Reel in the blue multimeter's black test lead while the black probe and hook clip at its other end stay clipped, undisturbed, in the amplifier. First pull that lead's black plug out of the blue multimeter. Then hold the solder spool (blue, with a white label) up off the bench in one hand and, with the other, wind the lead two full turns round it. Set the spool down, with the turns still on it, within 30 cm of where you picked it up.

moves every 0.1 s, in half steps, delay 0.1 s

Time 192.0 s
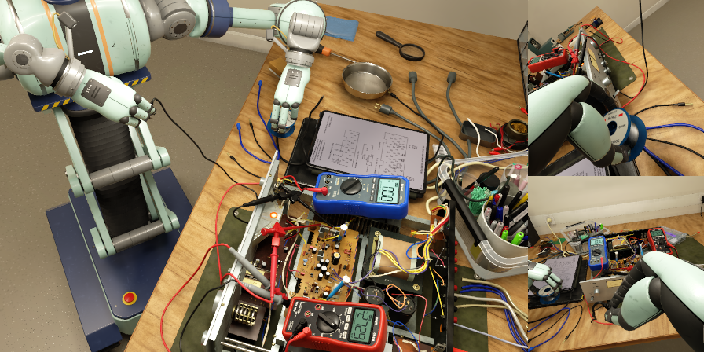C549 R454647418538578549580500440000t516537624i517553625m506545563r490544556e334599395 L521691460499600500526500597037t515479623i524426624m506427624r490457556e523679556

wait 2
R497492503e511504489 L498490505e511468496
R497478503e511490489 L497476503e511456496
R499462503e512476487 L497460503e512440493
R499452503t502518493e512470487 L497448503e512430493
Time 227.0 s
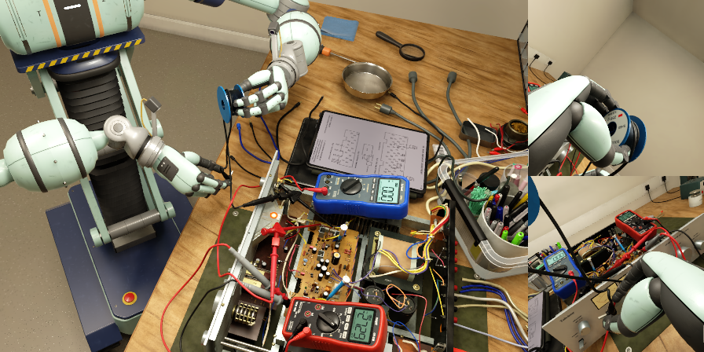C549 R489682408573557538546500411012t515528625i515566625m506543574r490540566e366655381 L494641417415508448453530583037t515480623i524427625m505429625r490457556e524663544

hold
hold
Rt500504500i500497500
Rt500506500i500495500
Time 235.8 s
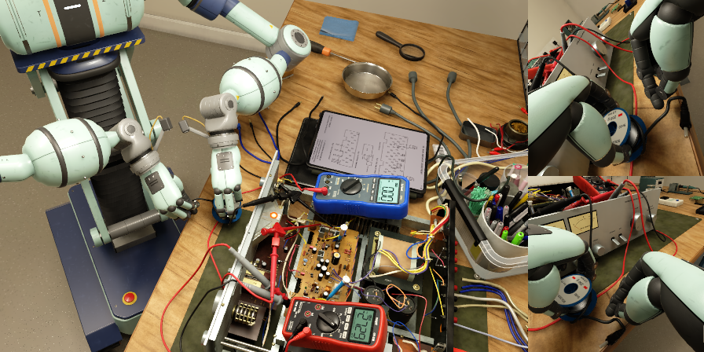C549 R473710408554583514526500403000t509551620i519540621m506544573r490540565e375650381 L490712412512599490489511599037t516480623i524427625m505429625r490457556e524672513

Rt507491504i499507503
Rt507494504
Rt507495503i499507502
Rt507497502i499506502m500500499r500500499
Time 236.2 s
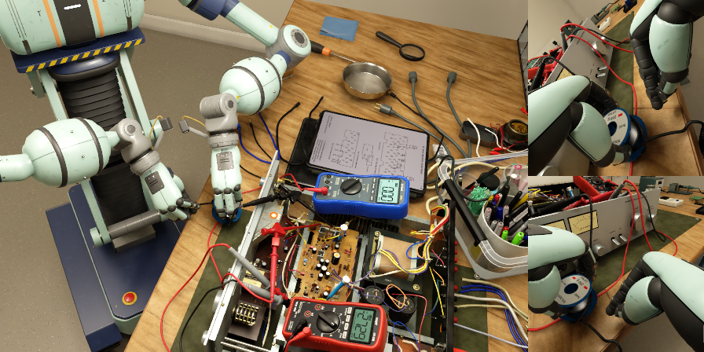C549 R473709408554583514526500403000t508549621i519542622m506544574r490540566e375650381 L490712412512599490489511599037t516480623i524427625m505429625r490457556e524672513

Rt507495503i499509503
hold
Rt506495503
Rt506495502i500508503m500500501
Rr500500501
hold
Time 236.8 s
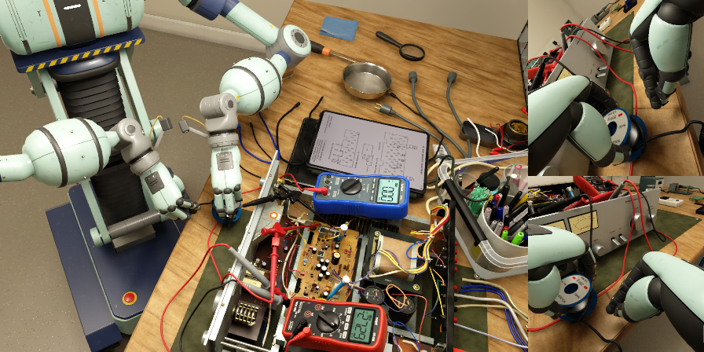C549 R473709408554583514526500403000t508548622i519544623m506544574r490540565e375650381 L490712412512599490489511599037t516480623i524427625m505429625r490457556e524672513

hold
Rt504494502i500507502
hold
Ri501507502
hold
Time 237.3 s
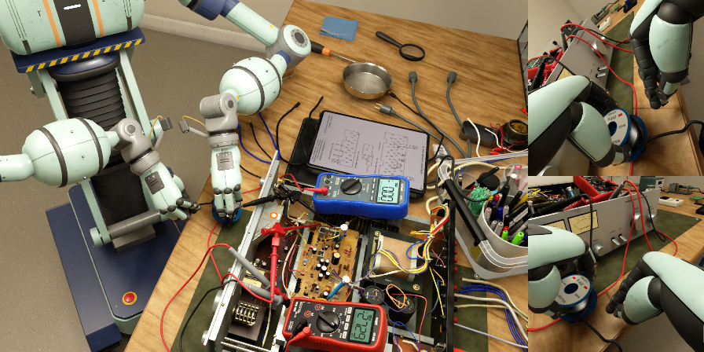C549 R473709408554583514526500403000t508547622i519544623m506544575r490540566e375650381 L490712412512599490489511599037t516480623i524427625m505429625r490457556e524672513

hold
hold
hold
Rt503496501
Ri501508503
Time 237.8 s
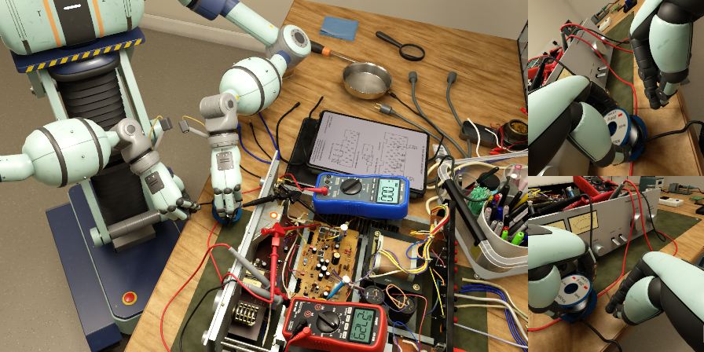C549 R473709408554583514526500403000t508546622i520544623m506544575r490540566e375650381 L490712412512599490489511599037t516480623i524427625m505429625r490457556e524672513

hold
Rt503497501i501506502
Rt503500500i501501500m500500499r500500499
Rt502510497i502490496m500500497r500500498
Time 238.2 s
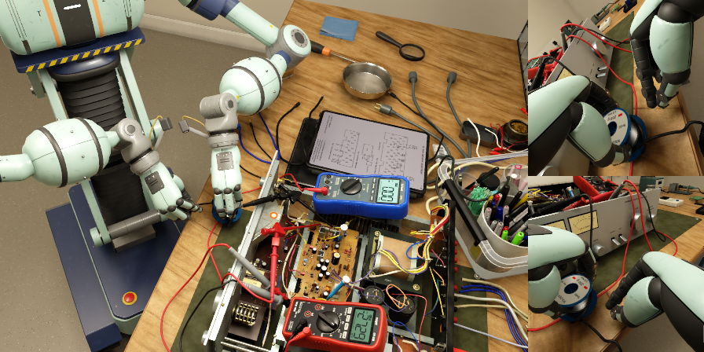C549 R473709408554583514526500403000t510544622i521550625m506544574r490540566e375650381 L490712412512599490489511599037t516480623i524427625m505429625r490457556e524672513

R494494500i502490496 L499496503
R483482496501498497500t501498500i499500500m500500499 L498494505
R470468490502496493500t501480502i496518503m500500502r500500501 L498488507497500503500
R459454484503496490500t501474503i495524504 L497480510495500509500
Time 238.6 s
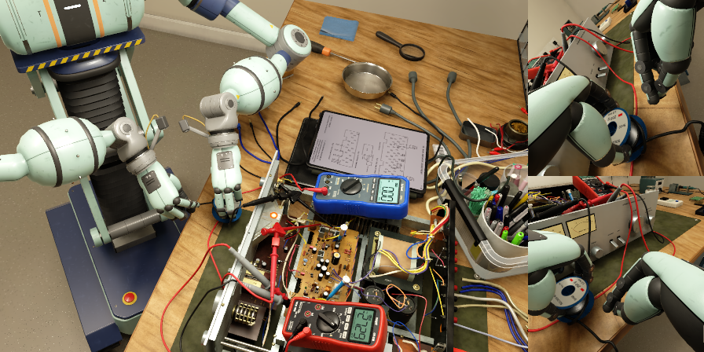C549 R470706407555582516527500404000t510545621i522548624m506544573r490540565e371648380 L490711412511599490489512599037t516480623i524427625m505429625r490457556e524672514

R457446483505494491500i496521502 L495470515493500516500
R464440484503492492500t501490501r500500501 L495462519491500521500
R473440487503492490500t501497500i498504499 L497458520488500524500
R482436488503492490500t502499500 L497458519488500529500
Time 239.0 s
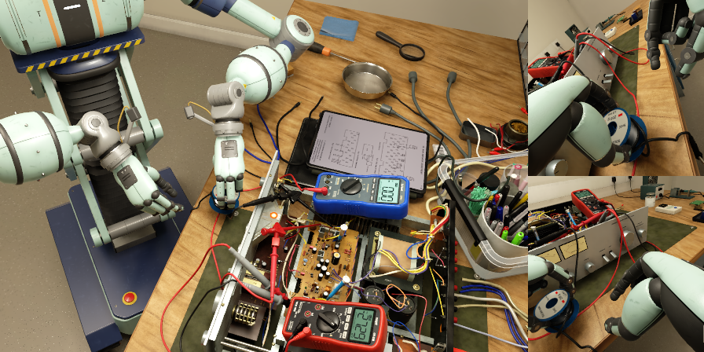C549 R463694403560577521532500405016t512525624i518568626m506544574r490540566e357641376 L488704415497599483487516598037t516480623i524427625m505429625r490457556e527667521

R487436490505490491500i498500499 L495460515488500530500
R488438492505490491500t501500501 L494464513487500531500
R490438491503492490500t501500501e464464497 L494466511485502532500
R491440493503492490500i499500500e467462498 L494468511485502532500
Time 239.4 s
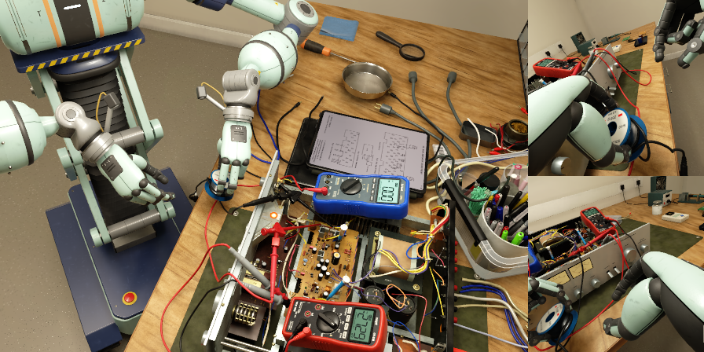C549 R461682401563573526538501407016t513525624i516568625m506544574r490540566e349635375 L487697417477594475483521596037t516480623i524427625m505429625r490457556e528662528

R493440492503492492500 L496468510487500531500
R490442491503492492500t501500500i499500500 L496468510485500534500
R491446493502492493500 L494464511485500534500
R494460496502494495500 L493464509485502532500
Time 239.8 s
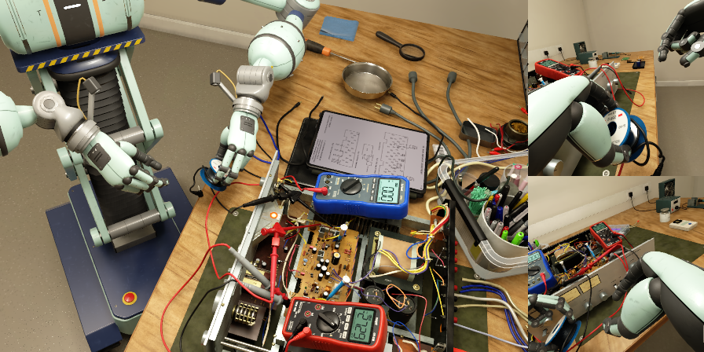C549 R459667399566568532544500410016t515525624i515568625m506544574r490540566e340626375 L485688418452580464476527593037t515480623i524427625m505429625r490457556e529655538

R495474498500496496500 L492460507484502530500
R498488501 L493454505483502533500
L493452503484504530500
L494458500485502523500
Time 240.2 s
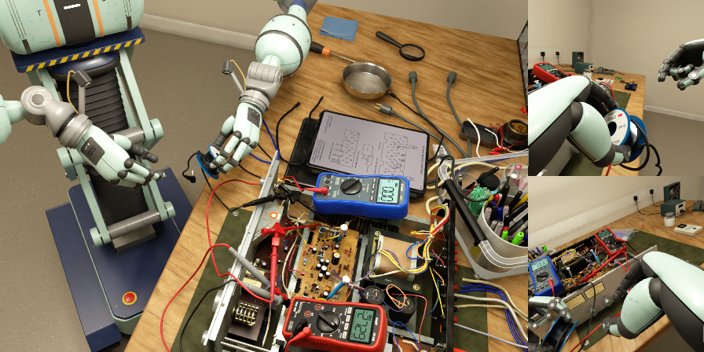C549 R459664398566567534546499411016t515525624i515568625m506544574r490540566e338624375 L483679418434562457472532590037t515480623i524427625m505429625r490457556e530649541

L496466500488500518500
L496470501490500517500
L496462500487502522500
L493454498482504526500
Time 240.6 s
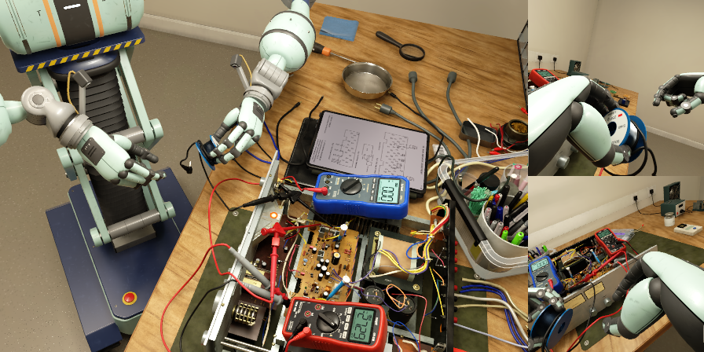C549 R459664398566567534546499411016t515525624i515568625m506544574r490540566e338624375 L483671417427548452467536587037t515480623i524427625m505429625r490457556e530649542

L496448500479504528500
L499442496476504527500
L502438488472504522500
L502436484470502516500
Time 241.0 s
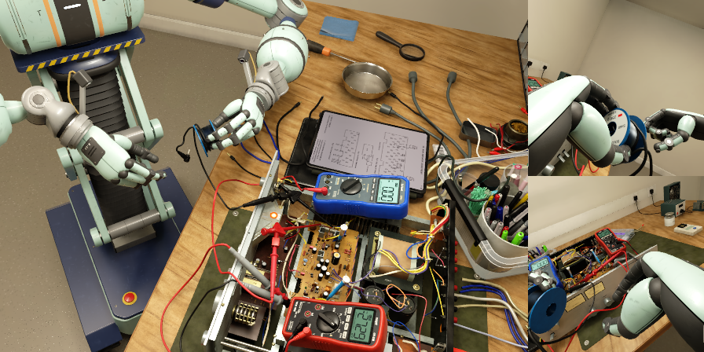C549 R459664398566567534546499411016t515525624i515568625m506544574r490540566e338624375 L483659415418525448462544581037t515480623i524427625m505429625r490457556e520671541

L501436480468502513500e461582434
L502436478468504511500e457576420
L501442480466504507500e453570415
L502450484468502500500e452560418
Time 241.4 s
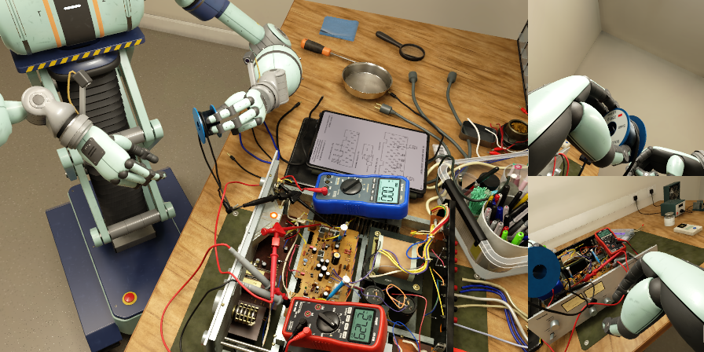C549 R459664398566567534546499411016t515525624i515568625m506544574r490540566e338624375 L483645409415506447460559570037t515480623i524427625m505429625r490457556e510687529

L502464488467500494500e453552420
L503468490466500490500
L502474493468500489500
L502476493471500488500
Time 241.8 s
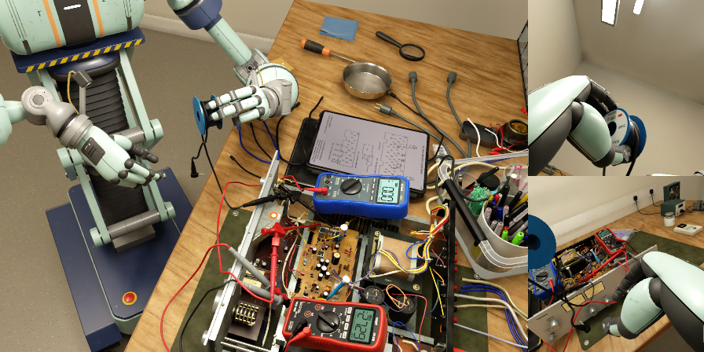C549 R459664398566567534546499411016t515525624i515568625m506544574r490540566e338624375 L484638406415498447465577553037t515480623i524427625m505429625r490457556e501696515

L502482495477500490500
L501484497480500493500
L500490500488500496500
hold
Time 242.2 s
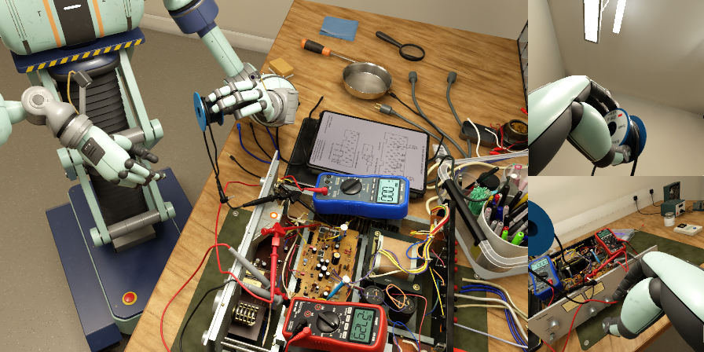C549 R459664398566567534546499411016t515525624i515568625m506544574r490540566e338624375 L484635405415496447470586542037t515480623i524427625m505429625r490457556e497699508

hold
hold
hold
hold
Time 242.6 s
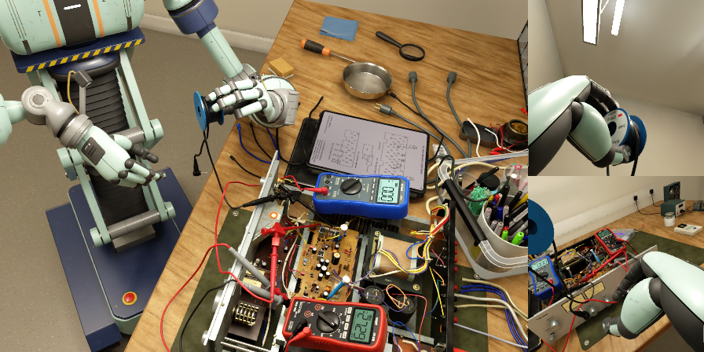C549 R459664398566567534546499411016t515525624i515568625m506544574r490540566e338624375 L485635405415496447470586541037t515480623i524427625m505429625r490457556e496699507

R499500503
hold
R499500503
hold
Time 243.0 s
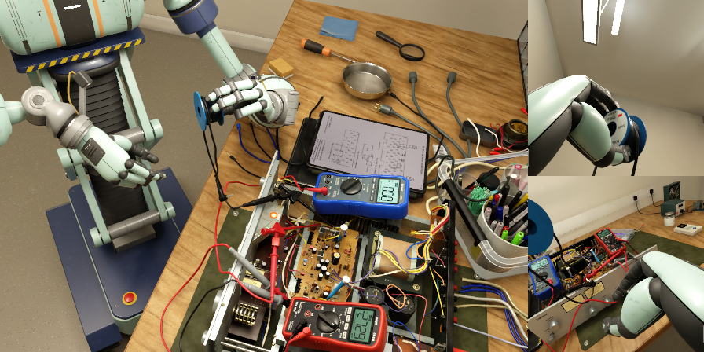C549 R459664398566567534546499411016t515525624i515568625m506544574r490540566e338624375 L485635405415496447470586541037t515480623i524427625m505429625r490457556e496699507

hold
hold
hold
hold
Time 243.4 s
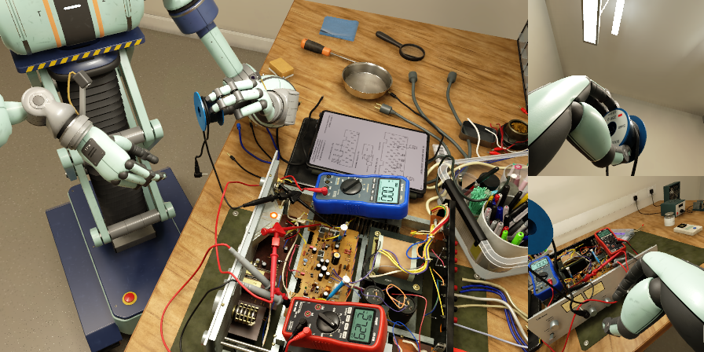C549 R459664398566567534546499411016t515525624i515568625m506544574r490540566e338624375 L485635405415496447470586541037t515480623i524427625m505429625r490457556e496699507

hold
hold
hold
hold
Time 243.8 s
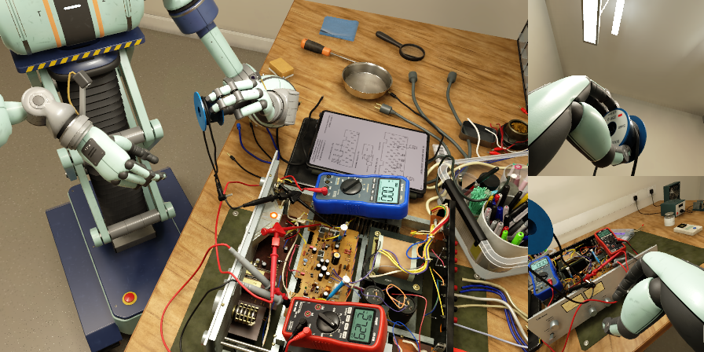C549 R459664398566567534546499411016t515525624i515568625m506544574r490540566e338624375 L485635405415496447470586541037t515480623i524427625m505429625r490457556e496699507

hold
hold
hold
hold
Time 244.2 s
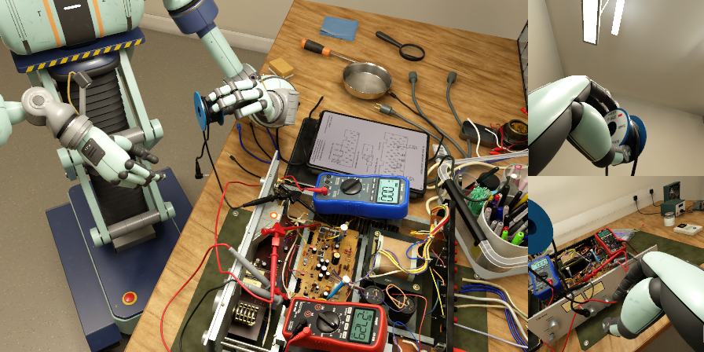C549 R459664398566567534546499411016t515525624i515568625m506544574r490540566e338624375 L485635405415496447470586541037t515480623i524427625m505429625r490457556e496699507

hold
hold
hold
hold
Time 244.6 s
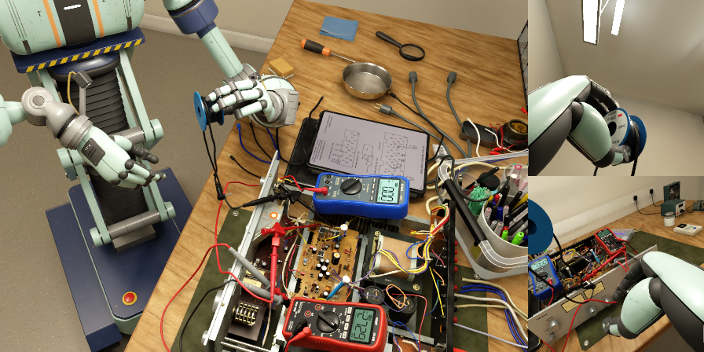C549 R459664398566567534546499411016t515525624i515568625m506544574r490540566e338624375 L485635405415496447470586541037t515480623i524427625m505429625r490457556e496699507

hold
hold
hold
hold
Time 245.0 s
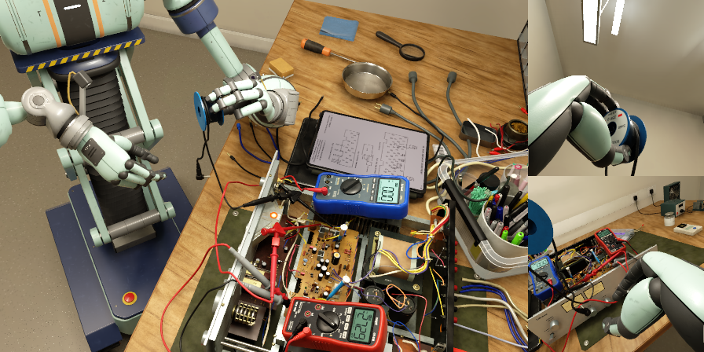C549 R459664398566567534546499411016t515525624i515568625m506544574r490540566e338624375 L485635405415496447470586541037t515480623i524427625m505429625r490457556e496699507

L499496503499500498500
hold
hold
hold
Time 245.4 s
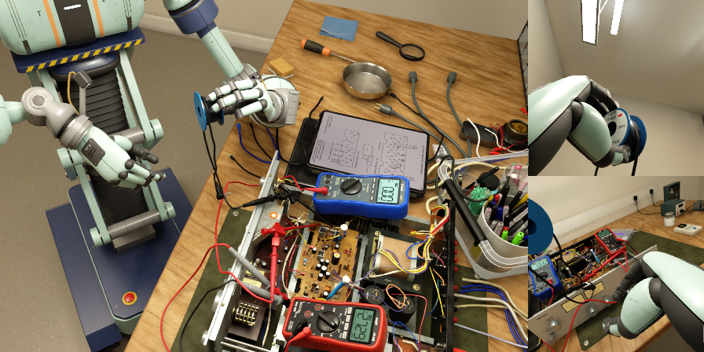C549 R459664398566567534546499411016t515525624i515568625m506544574r490540566e338624375 L485635405415496447471586541037t515480623i524427625m505429625r490457556e496699507

hold
hold
hold
hold
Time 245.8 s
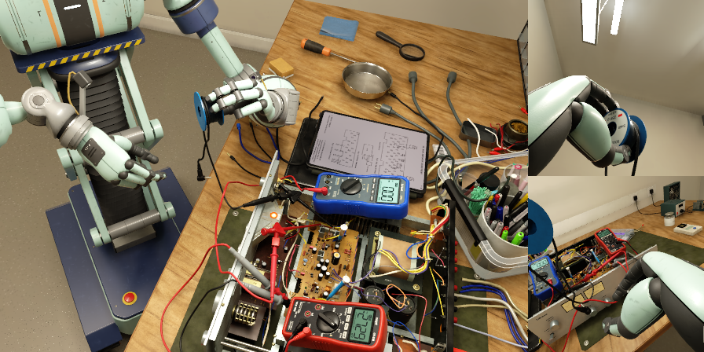C549 R459664398566567534546499411016t515525624i515568625m506544574r490540566e338624375 L485635405415496447471586541037t515480623i524427625m505429625r490457556e496699507

hold
hold
hold
hold
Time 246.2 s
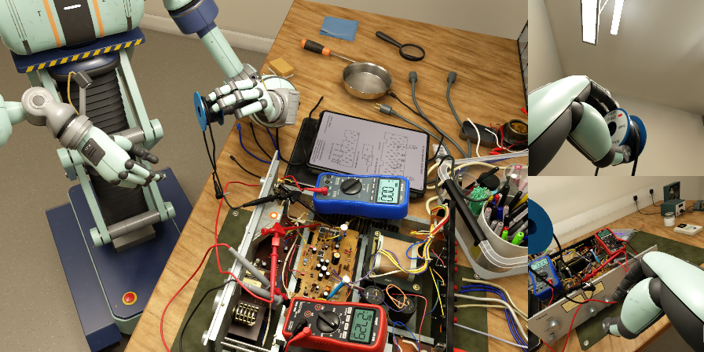C549 R459664398566567534546499411016t515525624i515568625m506544574r490540566e338624375 L485635405415496447471586541037t515480623i524427625m505429625r490457556e496699507

hold
hold
hold
hold
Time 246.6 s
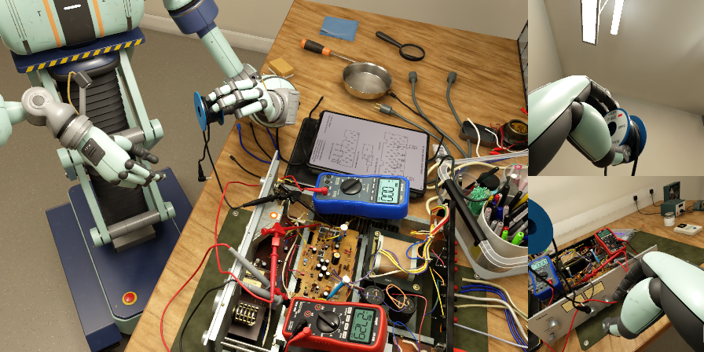C549 R459664398566567534546499411016t515525624i515568625m506544574r490540566e338624375 L485635405415496447471586541037t515480623i524427625m505429625r490457556e496699507

hold
hold
hold
hold
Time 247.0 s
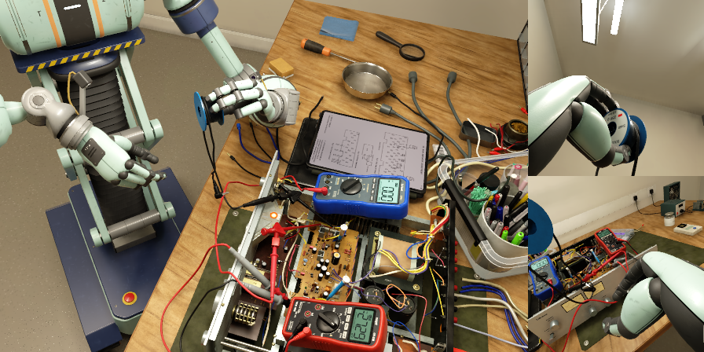C549 R459664398566567534546499411016t515525624i515568625m506544574r490540566e338624375 L485635405415496447471586541037t515480623i524427625m505429625r490457556e496699507

hold
hold
hold
hold
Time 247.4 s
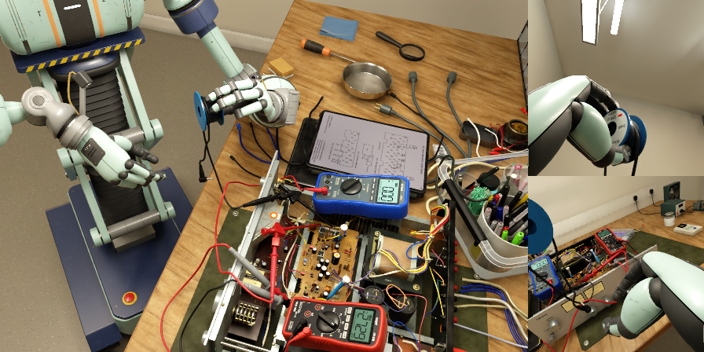C549 R459664398566567534546499411016t515525624i515568625m506544574r490540566e338624375 L485635405415496447471586541037t515480623i524427625m505429625r490457556e496699507

hold
hold
hold
hold
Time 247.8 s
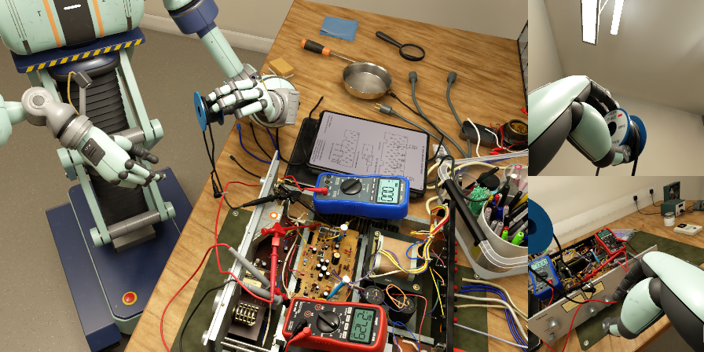C549 R459664398566567534546499411016t515525624i515568625m506544574r490540566e338624375 L485635405415496447471586541037t515480623i524427625m505429625r490457556e496699507

hold
hold
hold
hold
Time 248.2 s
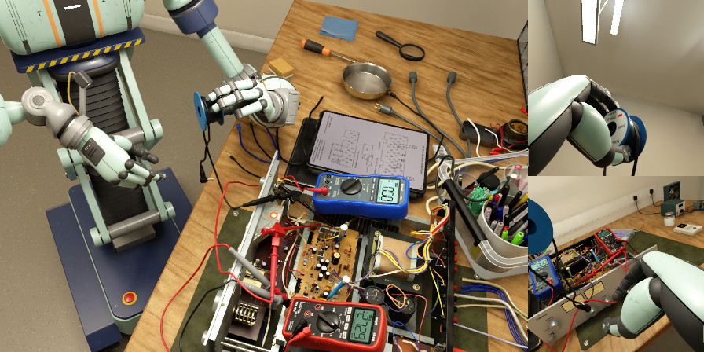C549 R459664398566567534546499411016t515525624i515568625m506544574r490540566e338624375 L485635405415496447471586541037t515480623i524427625m505429625r490457556e496699507

hold
hold
hold
hold
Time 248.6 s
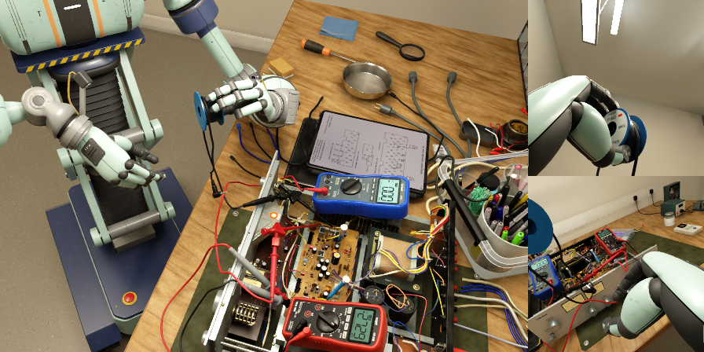C549 R459664398566567534546499411016t515525624i515568625m506544574r490540566e338624375 L485635405415496447471586541037t515480623i524427625m505429625r490457556e496699507

hold
hold
hold
hold
